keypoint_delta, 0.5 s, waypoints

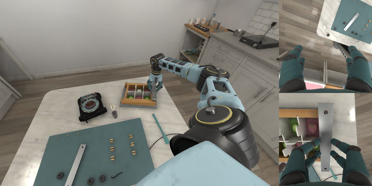R 106 545 580, 0 100 0, 100 0 -6, 24, tips 19 -19 130, 19 21 131, -19 20 131, -19 -20 131. L -480 178 -110, 0 100 0, 85 0 53, 112, tips 19 66 131, 19 -66 131, -19 -66 131, -19 66 131. Base. Head -43 46. Camera 653, 0 71 70, 100 0 0

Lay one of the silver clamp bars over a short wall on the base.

R500508500515501499486501501t500518493i500471487m500472487r500527488 L500500500 B500500500
